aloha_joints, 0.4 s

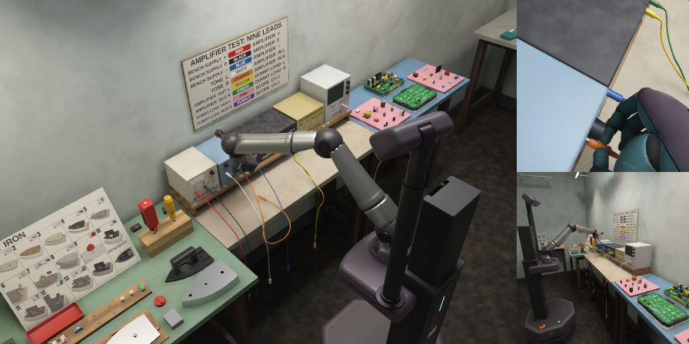R joints -8 49 27 56 -48 82 129, 687 145 905, 23 21 -95, 3 -98 -21, 0, tips 18 35 106, 19 54 108, 7 45 63, -10 43 56, -22 41 51. Torso joints 547. Base. Camera -475 949 2113, 60 -46 -65, -65 -76 -6
[-0.141, 0.863, 0.468, 0.970, -0.842, 1.436, 2.251, 0.00, 0.018, 0.035, 0.106, 0.019, 0.054, 0.108, 0.007, 0.045, 0.063, -0.010, 0.043, 0.056, -0.022, 0.041, 0.051, 0.547, 0.000, 0.000, 0.000]

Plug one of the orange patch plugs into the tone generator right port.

[-0.156, 0.898, 0.462, 0.895, -0.845, 1.461, 2.224, 0.00, 0.020, 0.055, 0.094, 0.024, 0.035, 0.093, 0.007, 0.045, 0.064, -0.011, 0.042, 0.056, -0.022, 0.041, 0.051, 0.547, 0.000, 0.000, 0.000]
